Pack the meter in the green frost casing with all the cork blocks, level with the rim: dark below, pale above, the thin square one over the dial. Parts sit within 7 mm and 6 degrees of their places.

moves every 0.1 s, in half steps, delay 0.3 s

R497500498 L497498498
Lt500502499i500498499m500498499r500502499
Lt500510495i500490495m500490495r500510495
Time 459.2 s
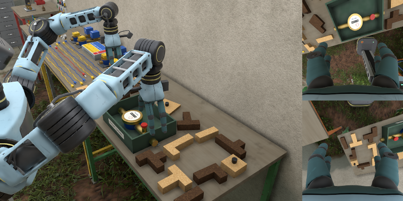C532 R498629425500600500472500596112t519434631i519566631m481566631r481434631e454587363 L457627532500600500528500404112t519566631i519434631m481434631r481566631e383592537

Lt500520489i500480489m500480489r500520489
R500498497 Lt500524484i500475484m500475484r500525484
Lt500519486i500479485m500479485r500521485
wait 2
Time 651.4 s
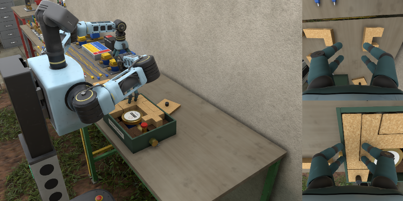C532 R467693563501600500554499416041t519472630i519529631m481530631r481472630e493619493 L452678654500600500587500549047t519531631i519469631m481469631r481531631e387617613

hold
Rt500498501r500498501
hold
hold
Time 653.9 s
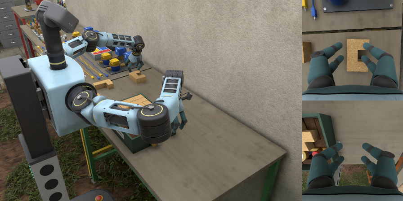C532 R522679478499600501554501416044t519469631i519530631m481530631r481469631e497623403 L467696663479591537587500549047t519531631i519469631m481469631r481531631e414628605

hold
hold
hold
hold
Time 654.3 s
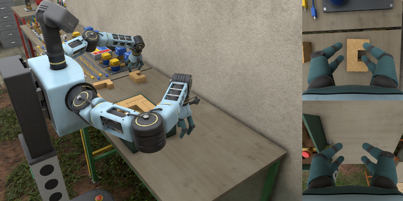C532 R526679472500600500554500416044t519469631i519530631m481530631r481469631e495624402 L467697664479591537587500549047t519531631i519469631m481469631r481531631e414628605

hold
R497498500 L496498499
hold
hold
L497498498
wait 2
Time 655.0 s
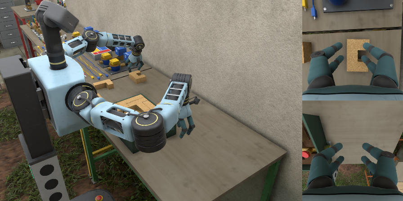C532 R526679472500600500554500416044t519469631i519530631m481530631r481469631e495624402 L467696664479591537587500549047t519531631i519469631m481469631r481531631e414628605

hold
L497522498
L497544498500502500500
L498558496
L497552498
L497534498
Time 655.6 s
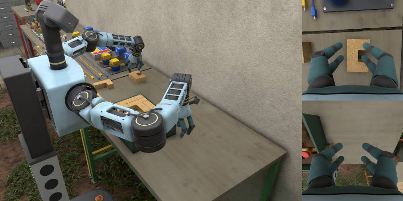C532 R526678472500600500554500416044t519469631i519530631m481530631r481469631e495624402 L467699663479591537587500549047t519531631i519469631m481469631r481531631e415629605

L497516498
hold
hold
hold
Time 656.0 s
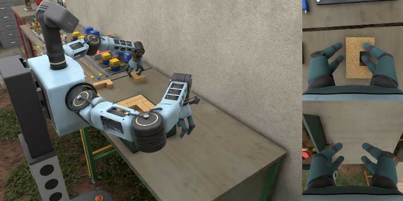C532 R526679472500600500554500416044t519469631i519530631m481530631r481469631e495624402 L467706663479591537587500549047t519531631i519469631m481469631r481531631e416633604

Lt500488500i500512500m500511500r500488500
Lt500491498i500513497m500513497r500487497
Lt500496500i500504500m500504500r500496500
Lt500496500i500505500m500501500
Lt500488497i500517495m500520494r500480494
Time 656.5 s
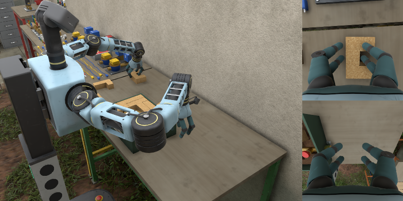C532 R526679472500600500554500416044t519469631i519530631m481530631r481469631e495624402 L467706663479591537587500549037t519526631i519473631m481473631r481527631e416633604

Lt500475489i500535482m500538481r500462481
Lt500472484i500541472m500546470r500453470
Lt500485492i500523485m500540477r500459477
Lt500512506i500482508m500504500r500496500
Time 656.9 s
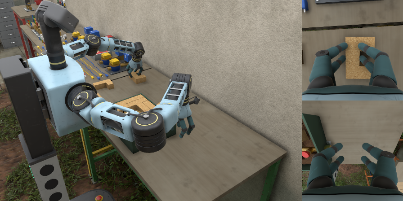C532 R526679472500600500554500416044t519469631i519530631m481530631r481469631e495624402 L467706663479591537587500549004t519512627i519492627m481477631r481524631e416633604

Lt500513506m500505500r500495500
Li500482507r500494500
Li500490503m500508500r500492500
Lm500509499r500491499
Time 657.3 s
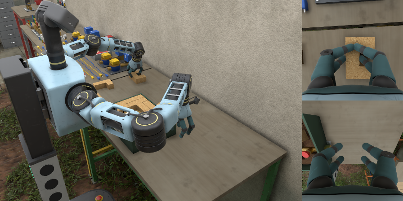C532 R526678472500600500554500416044t519469631i519530631m481530631r481469631e495624402 L467706663479591537587500549009t519515629i519489628m481476631r481525631e416633604

Lm500510499r500490499
L497494498m500511498r500489498
L497464498t500499500i500501500r500488497
L500432487500496500500m500512496r500487496
L509418449498480496500m500513496r500486496
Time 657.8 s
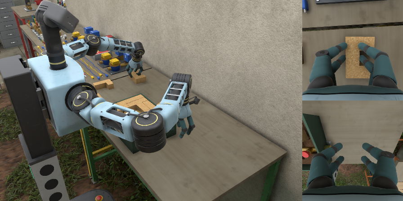C532 R526679472500600500554500416044t519469631i519530631m481530631r481469631e495624402 L467706663479591537587500549024t519520631i519480631m481476633r481524633e416633604

L519426403495464491500m500514495
L527444367491450488500m500515495r500485495
L530458349491444488500m500516495r500484495
L532466340490440490500r500483494e515466484
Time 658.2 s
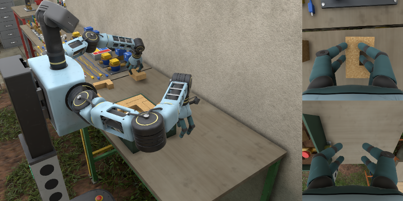C532 R526679472500600500554500416044t519469631i519530631m481530631r481469631e495624402 L467698661479591536586500551023t519520631i519481631m481476633r481524633e414628605

L530470339492440491500m500517494
L531470338492438494500m500518494r500482493
L531470338491438495500m500519493r500481493
L531470338491438498500m500520493
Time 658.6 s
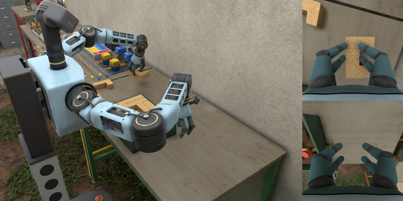C532 R526679472500600500554500416044t519469631i519530631m481530631r481469631e495624402 L472690638476594526567497574022t519519631i519481631m481476632r481524632e413621605

L531472338493438500500r500480493
L531472338493438502500m500521493r500479493
L531474338493438502500m500522492r500478492
L531478338494438505500m500523492
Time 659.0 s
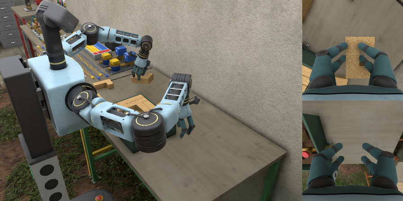C532 R526679472500600500554500416044t519469631i519530631m481530631r481469631e495624402 L479685608472595512534498594022t519519631i519481631m481476632r481524632e419616600

L533486336492438507500r500477491
L533492336494438508500m500524491r500476491
L533498336494438511500m500525491e558508431
L531502338496438512500r500475490
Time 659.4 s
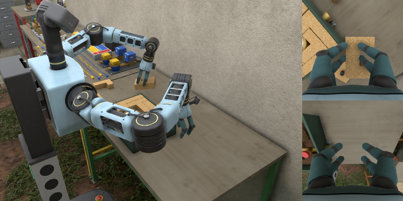C532 R526679472500600500554500416044t519469631i519530631m481530631r481469631e495624402 L484681581469595499500501600022t519519631i519481631m481476632r481524632e428616592

L529506344497440513500m500526490
L524506370496450512500m500527490r500474490
L518506401497462510500m500528489r500473489
L510502437498476506500
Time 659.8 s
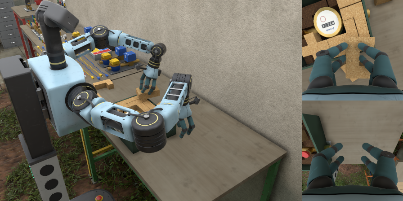C532 R526679472500600500554500416044t519469631i519530631m481530631r481469631e495624402 L490681558466593488469502595022t519519631i519481631m481476632r481523632e435616584

L504502465m500529488r500472488
L501500483m500530488r500471488
L498500493498498499500
Lm500531487r500470487
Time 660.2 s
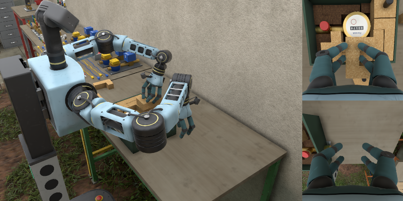C532 R526679472500600500554500416044t519469631i519530631m481530631r481469631e496624402 L494682538464591478447499585022t519519631i519481631m481476632r481523632e441619574

L497498500
Lm500532486r500469487
Lr500468486
Lm500533485
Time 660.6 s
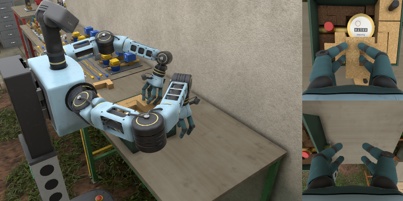C532 R526679472500600500554500416044t519469631i519530631m481530631r481469631e496624402 L494682537464591477446500584022t519519631i519481631m481476632r481523632e441620574

Lm500534484r500467485
L496498502
Lm500535484r500466485
Lm500536483r500466484
Lr500465484
Lm500537482r500464483
hold
Lr500463482
Lm500538481
Lr500462481 B500499500
Lm500539480 B499497500
Lr500461480 B499495500
Lm500540479 B499494500
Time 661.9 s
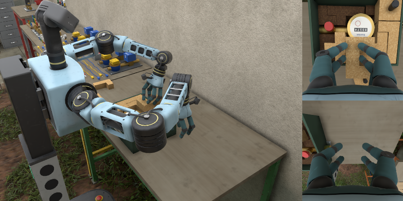C532 R526679472500600500554500416044t519469631i519530631m481530631r481469631e496624402 L494682537465591477446500584022t519519631i519481631m481477632r481523632e441619574

Lr500460480 B499492500
B498491500
B498491500
Lr500460479 B498490500
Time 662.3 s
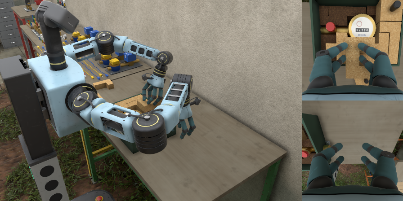C532 R527679470500600500554500416044t519469631i519530631m481530631r481469631e496624399 L495682535465591477446500584022t519519631i519481631m481477632r481523632e442619571

B498490500
B498489500
B498490500
B498490500
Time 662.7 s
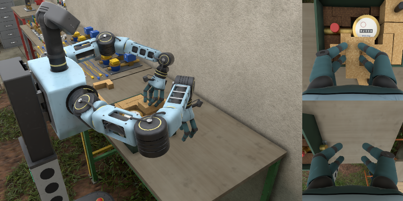C532 R528678466500600500554500416044t519469631i519530631m481530631r481469631e498624395 L496682531465591477446500584022t519519631i519481631m481477632r481523632e444619567

B498491500
B499491500
B499493500
B499494500
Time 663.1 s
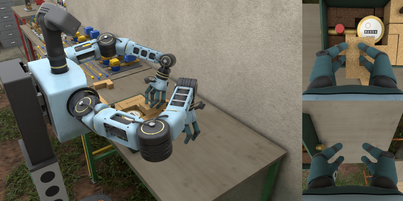C532 R530679462500600500554500416044t519469631i519530631m481530631r481469631e500624392 L498682527465591477446500584022t519519631i519481631m481477632r481523632e445619564

B499495500
hold
hold
B500499500
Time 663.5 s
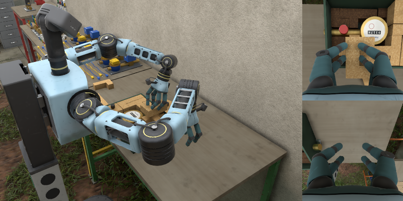C532 R531679460500600500554500416044t519469631i519530631m481530631r481469631e501624390 L499682525465591477446500584022t519519631i519481631m481477632r481523632e446619562

B499498500
L497500500 B499496500
B499495500
B499493500
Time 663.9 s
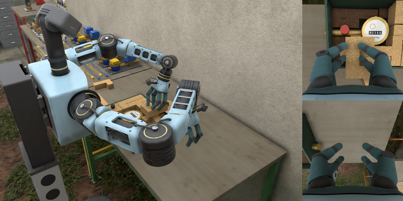C532 R531679459500600500554500416044t519469631i519530631m481530631r481469631e501624389 L499682524465591477446500584022t519519631i519481631m481477632r481523632e447619561

B498492500
B498491500
B498490500
B498490500
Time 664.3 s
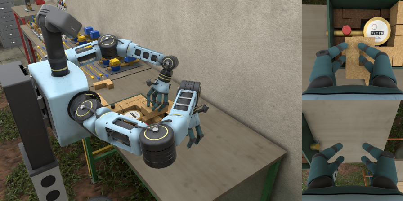C532 R532679457500600500554500416044t519469631i519530631m481530631r481469631e502624387 L500682522465591477446500584022t519519631i519481631m481477632r481523632e447620559

B498490500
B498490500
B498490500
B499490500
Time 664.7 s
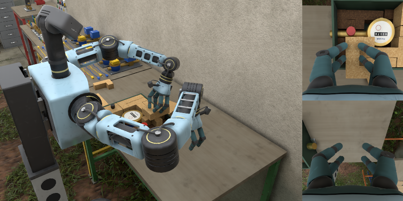C532 R534679453500600500554500416044t519469631i519530631m481530631r481469631e503624382 L502682518465591477445500584022t519519631i519481631m481477632r481523632e449620554

B499491500
B499493500
B498494500
B499496500
